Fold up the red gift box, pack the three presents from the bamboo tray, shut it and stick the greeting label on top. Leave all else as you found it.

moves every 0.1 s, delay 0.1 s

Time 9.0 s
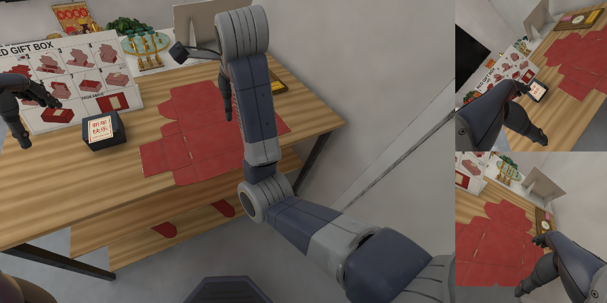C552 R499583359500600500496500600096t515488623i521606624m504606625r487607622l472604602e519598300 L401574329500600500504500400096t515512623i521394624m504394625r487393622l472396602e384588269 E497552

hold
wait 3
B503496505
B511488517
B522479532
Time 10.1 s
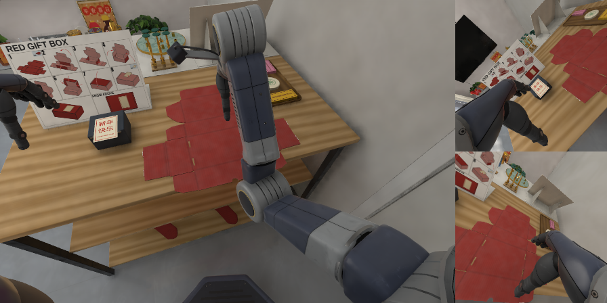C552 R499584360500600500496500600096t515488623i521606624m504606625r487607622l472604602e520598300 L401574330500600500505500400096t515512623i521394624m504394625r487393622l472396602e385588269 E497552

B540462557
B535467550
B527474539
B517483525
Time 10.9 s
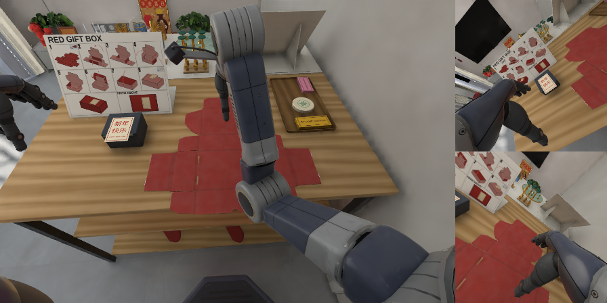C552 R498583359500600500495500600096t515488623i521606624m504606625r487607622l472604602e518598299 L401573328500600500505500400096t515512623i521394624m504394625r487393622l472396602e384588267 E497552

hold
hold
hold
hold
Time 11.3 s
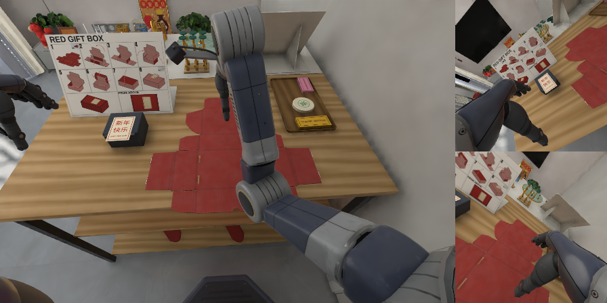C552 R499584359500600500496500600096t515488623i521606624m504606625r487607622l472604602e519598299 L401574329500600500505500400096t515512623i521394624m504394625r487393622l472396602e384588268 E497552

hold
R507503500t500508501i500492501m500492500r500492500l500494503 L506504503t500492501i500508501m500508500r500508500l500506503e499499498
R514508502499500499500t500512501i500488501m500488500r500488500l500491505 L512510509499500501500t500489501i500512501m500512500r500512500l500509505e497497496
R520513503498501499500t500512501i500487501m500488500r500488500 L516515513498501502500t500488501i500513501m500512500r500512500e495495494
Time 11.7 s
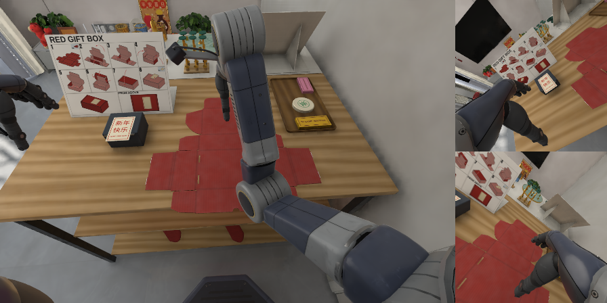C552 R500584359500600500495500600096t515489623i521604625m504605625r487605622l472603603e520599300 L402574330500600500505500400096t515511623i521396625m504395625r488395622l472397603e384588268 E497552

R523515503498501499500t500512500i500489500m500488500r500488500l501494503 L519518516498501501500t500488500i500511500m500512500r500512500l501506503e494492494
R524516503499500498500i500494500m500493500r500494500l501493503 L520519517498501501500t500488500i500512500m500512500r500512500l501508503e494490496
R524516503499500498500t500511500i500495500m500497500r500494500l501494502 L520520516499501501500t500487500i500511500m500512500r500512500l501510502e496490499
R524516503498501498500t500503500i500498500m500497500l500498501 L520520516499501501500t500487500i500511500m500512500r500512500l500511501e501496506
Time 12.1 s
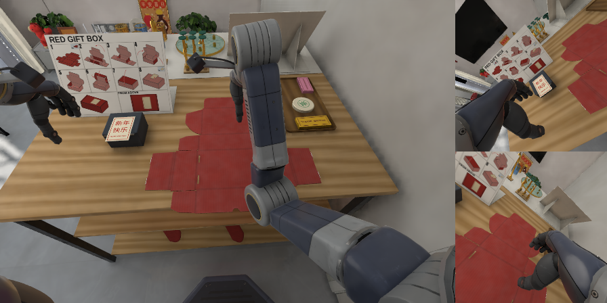C552 R510591361503600497496503600068t515506624i521588626m504589625r488590622l473592608e526604298 L410584337498600496503496400064t515493624i521415626m504414625r488413622l473409608e381584265 E497552

R524516503t500508500i500496500r500496500l500496501 L520520517499501501500t500489500i500512500m500512500r500512500l500512500e506501513
R524516503498501499500t501521497i500488499m500492499r500497500l500497500 L521520518498501502500t500490500i500512500m500512500r500512500l500512500
R525516503498501498500t500503500i500499500m500499500 L521520517t500491500i500513500m500512500r500512500l500513500
R524516503t500494500i500501500m500499500 L520520517499501501500t500491500i500511500m500512500r500512500l500512500
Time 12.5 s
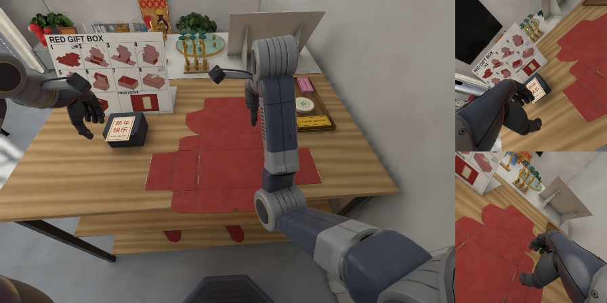C552 R520598363505600494498506600047t515520624i521580625m504584625r488585622l473587609e531608297 L418593345495600493502493400036t515480624i521429626m504428625r488428622l473424609e384585272 E497552

R524516503499500498500 L520520517498501501500t500490500i500506500m500505500r500505500l500510500
R524516503498501498500 L520519517498501502500t500497500i500504500m500505500r500505500l500505500
R524517503498501498500 L520520517499501502500t500496500l500503500
R524516503 L521520517499501502500t500498499i500503499
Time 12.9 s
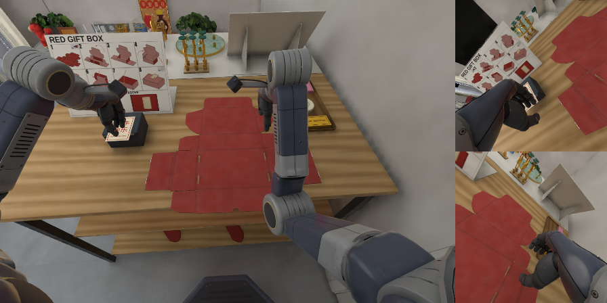C552 R530606364508599491499509600060t515510624i521584625m504585625r488585622l473587609e536612295 L427602353493599490500490401019t515471625i521438626m504437626r488437622l473435609e389587279 E497552

R524516503498500499500 L521520516498501501500t501489497i500506498m500503499
R524516503498500498500 L520520516498500501500t500498500i500500499m500501500
R524516503498501498500 L519520517498500502500i500498501
R524516503499501498500 L520520517499501502500m500499500
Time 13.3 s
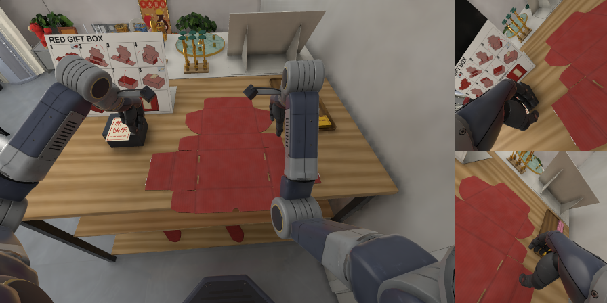C552 R540613366510599488499512599060t515510624i521584625m504585625r488585622l473587609e540615293 L435611361491599487500486401010t516465623i521441624m504440625r488438622l473436609e395588286 E497552

R524516503499501498500 L520520517499501501500
R524516503499500498500 L520520517498501501500
R523516503499500499500 L520519517498501501500
R522517502498501499500 L518520515499501501500
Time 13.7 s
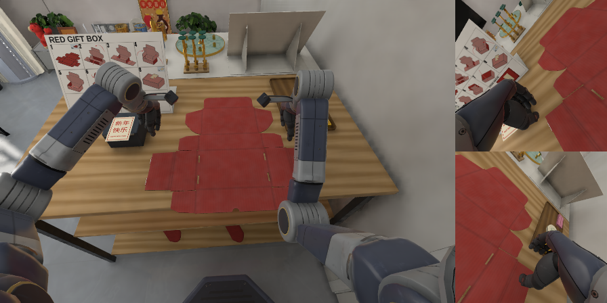C552 R550619367513598487500513599060t515510624i521584625m504585625r488585622l473587609e543616291 L442619368489598484499484401014t515468624i521438626m504439625r488438622l473436609e401589291 E497552

R519517502 L516520513500501501500
R513518501500500499500 L511520508500500501500
R507518500500500499500 L505519504
R502516499 L502517501500500500500
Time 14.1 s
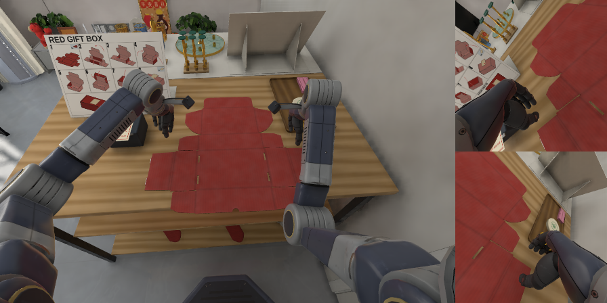C552 R557628369514598485501515599060t515510624i521584625m504585625r488585622l473587609e546618289 L449628373487598482498482402014t515468624i521438626m504439625r488438622l473436609e407590296 E497552

R500512499 L501513499
R500507499 L500506499
hold
hold
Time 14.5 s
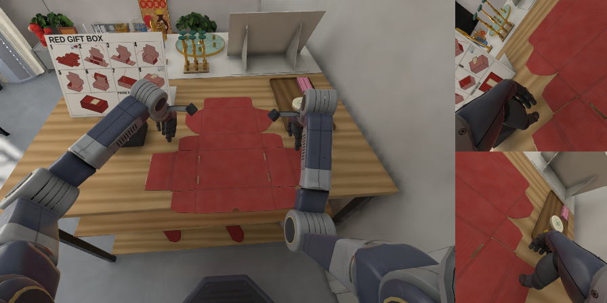C552 R558633369514598484502516599060t515510624i521584625m504585625r488585622l473587609e546620287 L449634374487597482498481402014t515468624i521438626m504439625r488438622l473436609e409593295 E497552

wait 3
L501499498
R500498498
hold
L500499499
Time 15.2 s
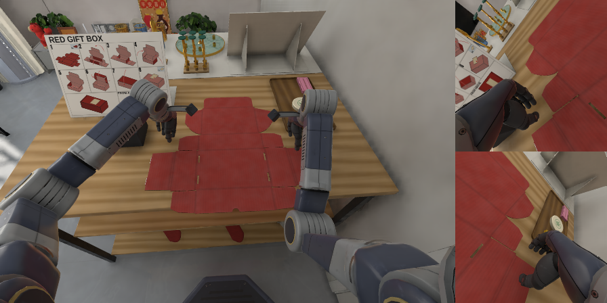C552 R558633368514598484502516599060t515510624i521584625m504585625r488585622l473587609e546620286 L449634374487598482498482402014t515468624i521438626m504439625r488438622l473436609e408593295 E497552

hold
R500501500 L500500499
R498506500500500499500 L501505499500500501500
R495512500500500498500 L502511499500500502500
R494516499500500498500 L502515499500500503500
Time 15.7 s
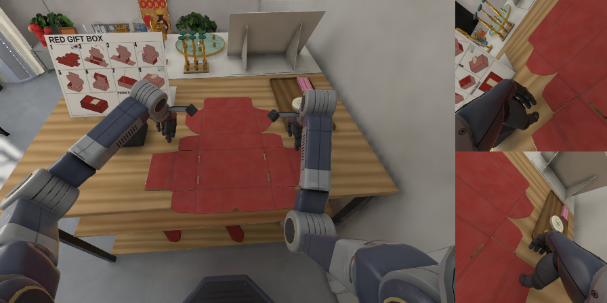C552 R558634369515598484502516599060t515510624i521584625m504585625r488585622l473587609e546620286 L449635374487597482498481402014t515468624i521438626m504439625r488438622l473436609e409593295 E497552

R495516499501499498500 L501515499
R497513499 L501513499e502502500
R499509499 L501509499501500501500
R500504500 L500503499
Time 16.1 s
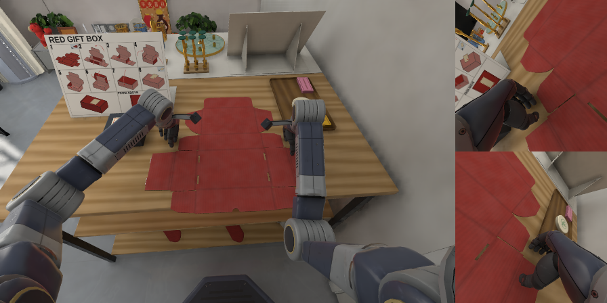C552 R556641369518597485501515599060t515510624i521584625m504585625r488585622l473587609e546622283 L450641374484597481499481402014t515468624i521438626m504439625r488438622l473436609e410595295 E497552

Ri500501500 Li500499500
hold
Ri500502500
hold
R497502499 L503501499i500499500
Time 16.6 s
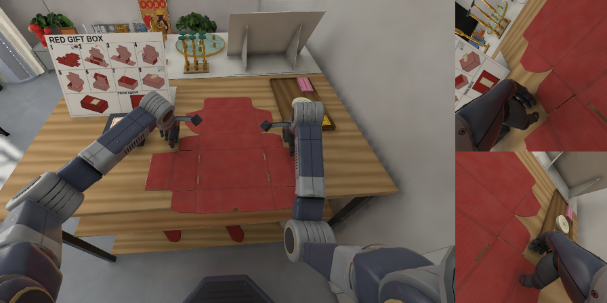C552 R556642369518597486501514599060t515509624i521583625m504585625r488585622l473587609e546622282 L450642374484597483499482402014t515468624i521439625m504439625r488438622l473436609e410595295 E497552

R494502499i501503500 L506501499
R492502498499500500500 L508501499
R492502498i502503500 L508501499
R494502498499500501500 L506500499499500498500
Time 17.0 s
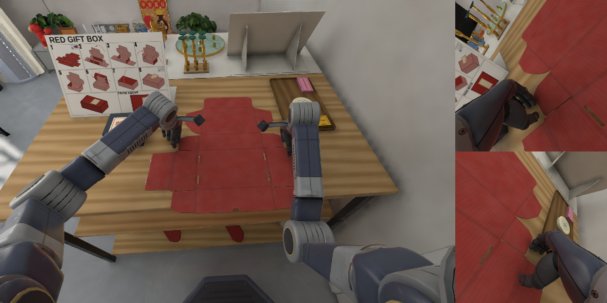C552 R553642369518597486502514599060t515509624i520584625m504585625r488585622l473587609e545623282 L452642374483597483499482402013t515468624i520440625m504439625r488438622l473436609e411595296 E497552

R495501499499500504500 L505500499500500496500i501497501
R497499499498499511500 L503498499501500490500
R499497499498498516500 L502496499501501484500
R499494499499498516500 L503493499501501484500i502497501
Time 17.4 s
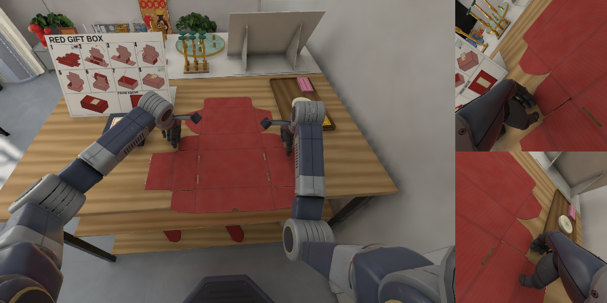C552 R553641369505599484501516599061t515509624i518586625m504585625r488585622l473587609e546622283 L452642374496598483498483402014t515468624i520439625m504439625r488438622l473436609e409597292 E497552

R497490499500498513500i504501501 L505490499501501486500
R494485499500497511500i504500501 L508485498501503488500
R491481499500495511500 L512482498501504489500i503498501
R484478499500492510500i506499500 L519479499501506490500e499495504
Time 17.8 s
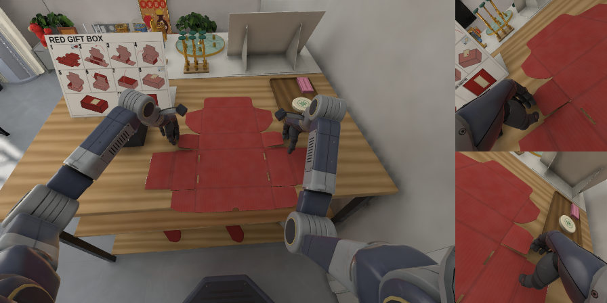C552 R553635369489598485497515599061t515509624i517586625m504585625r488585622l473587609e547620287 L453636375512598484494485401014t515468624i520439625m504439625r488438622l473436609e407599290 E497552

R478478498500490508500 L527478499501509492500i503497501
R470483498500484506500i508499500 L535482499501514494500
R465491498500478505500 L541490499501518495500
R463505499500472505500i507500501 L543503500502522496500i502492502
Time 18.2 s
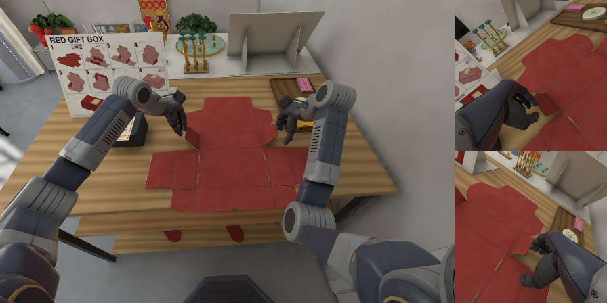C552 R543625371484598487478509597060t515509624i521584625m504585625r488585622l473587609e546617292 L464626377518597485476490404012t515468624i522443624m504439625r488438622l473436609e409595295 E497552

R465518499500469505500i506500501 L541515501503524496500i502491503
R470529499500472504500 L536527501502521497500i502489504
R475528502501478504500i502498501 L530532502501516498500i500491503
R481522500501485502500i500499501 L523521500502510499500e514502505
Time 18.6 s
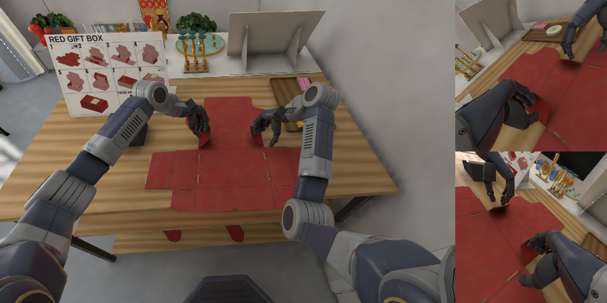C552 R530632370483597483444505583060t515509624i527584625m504585625r488585622l473587609e545616291 L478633377518597483450495414016t515468624i523436627m504439625r488438622l473436609e415596297 E497552

R487519498501492501500 L515518498502505499500i499498500
R492513498501497501500i498500500 L508513498i499500500
R497507499i498501500 L504507499i499502499
R499503500i495501499 Li499503499
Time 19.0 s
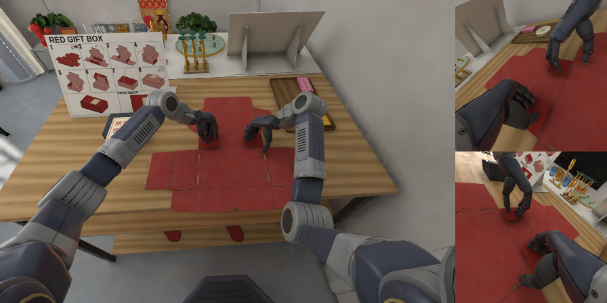C552 R525640370484597482436503576059t515509624i525583626m504584625r488585622l473587609e545617290 L484640377518597484444497417016t515468624i522434627m504439625r488438622l473436609e420599298 E497552

L500501499i499503499
Li499503499
Rm500502501
R501499498 L500498499i500502500
R502488498499501499500m500502502 L498487499
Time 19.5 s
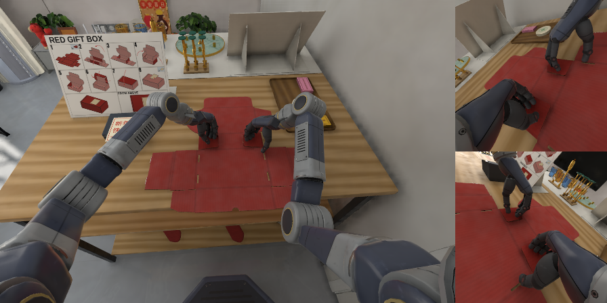C552 R525640371483597483436503576059t515509624i521584625m504583625r488585622l473587609e545617290 L484640377518597484444497417015t515468624i521438625m504439625r488438622l473436609e420599298 E497552

R505474498499503499500m500502501 L495473499500500501500m500499501
R511460497500504497500 L488460496500499502500
R517455494500506495500t500505500i500496500m500496500r500496500l500495500e499488515 L483455491499498503500e484481504
R520463487500508494500t500512500i500488500m500488499r500488500l500487500 L479464479499494506500m500501500
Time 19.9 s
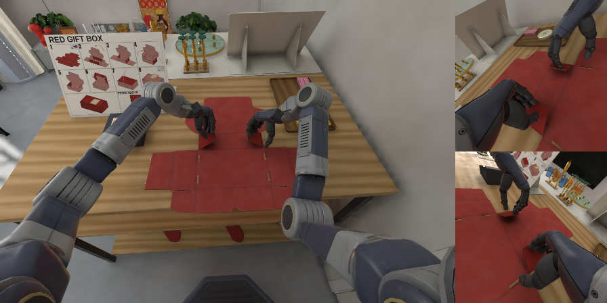C552 R529628369486598483439505579061t515509624i521584625m504585626r488585622l473587609e545614294 L480627376516597484445496417015t515468624i521439626m504438626r488438622l473436609e415593299 E497552

R522477479499510492500t500512500i500488500m500488499r500488500l500487500 L476477466499490508500
R524490472499512491500t500511500i500488500m500487499r500488500l500488500 L475490455498486510500
R525499467499513490500t500510500i500488500m500488500r500488500l500488500 L475499448497484511500
R525506463499513490500t500509500i500489500m500488500r500489500l500495500 L477506446498484510500e480510474
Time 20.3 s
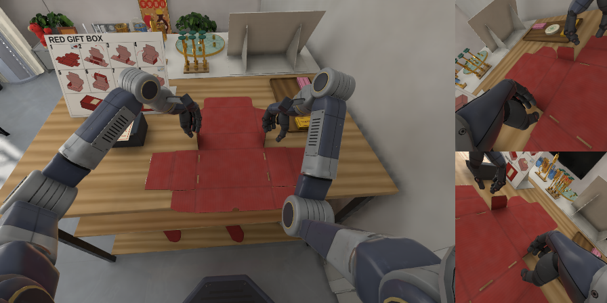C552 R539619360495599484454512588034t515522624i521570625m504571625r488571622l473571609e546618290 L470619360506599484461488409014t515468624i521439626m504439626r488438622l473436609e405595290 E497552

R524511460499512491500t500509500i500494500m500495500r500494500l500495500 L478510448499486510500
R524517457500511491500t500503500i500497500m500496500r500497500l500498500 L479516450499488509500
R524521456500510492500m499500500l500497500 L481521451499489508500
R523522455500509492500t500505499i499496499m500497500 L482522451499490508500e491517466
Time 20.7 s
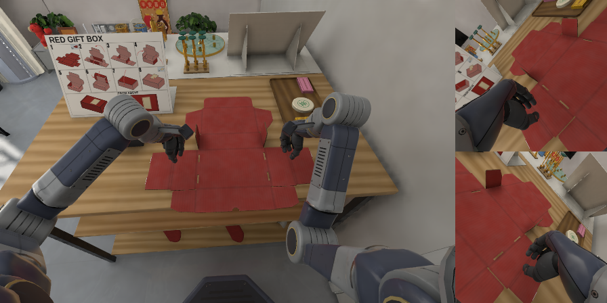C552 R550625343505599484473517595017t515531624i521562626m504563625r488563622l472565609e548627273 L459625339497599484483484403014t515468624i521439626m504439626r488438622l473436609e398602276 E497552

R523521456500509492500t500502500i500499500m500499500 L483521453499491508500e492513466
R519518463500507494500t500506498i500497499m500498499 L486518460499493507500e495511470
R514514472500505496500t500499500i500502500m500501500 L490514470499495505500e497508477
R508508485500503497500m500501500 L495508484499497503500
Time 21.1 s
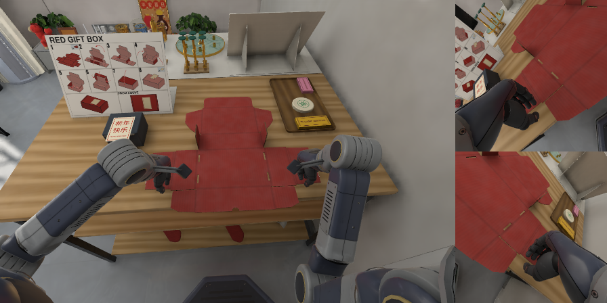C552 R558633327512598484485518597012t515533624i521560625m504561625r488562622l473564609e550631258 L453632322489598483496483402014t515468624i521439626m504439626r488438622l473436609e396607265 E497552

R503502495 L498503495
L500501499
hold
R500500499
